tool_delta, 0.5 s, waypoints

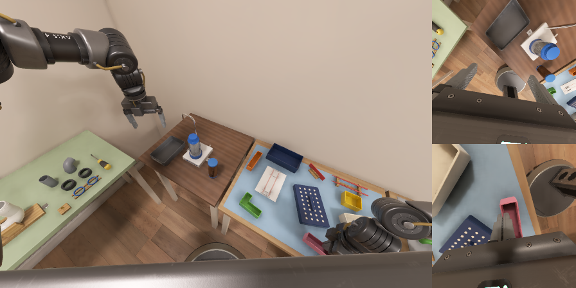R 415 657 68, 0 100 1, -67 0 -74, 1. L -281 405 463, 0 100 0, 100 0 4, 110. Base. Camera 715, 0 75 66, 100 0 0

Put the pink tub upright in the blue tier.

R361372466500500495499 L501500501 B500500500
